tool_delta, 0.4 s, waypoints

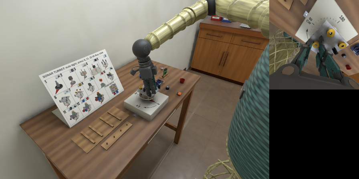R 90 499 680, 25 97 -6, 24 0 97, 25. Base. Camera 648, 0 59 81, 100 0 0

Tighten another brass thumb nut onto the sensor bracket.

R502501500496500484501 B500500500
